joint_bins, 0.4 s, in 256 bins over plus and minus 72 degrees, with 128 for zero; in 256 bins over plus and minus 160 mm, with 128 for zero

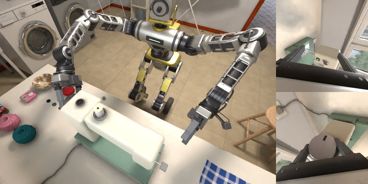R joints 119 20 -128 53 -29 39 89, 698 -105 215, 58 52 -63, -74 1 -68, 84. L joints -26 129 9 99 129 5 80, 602 358 202, 91 -22 -34, 31 -17 94, 110. Torso joints 231. Camera 848 291 711, -54 -30 -79, -49 87 1

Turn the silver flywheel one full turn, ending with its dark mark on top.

128 142 117 170 103 44 118 152 128 128 128 128 128 128 128 255 128
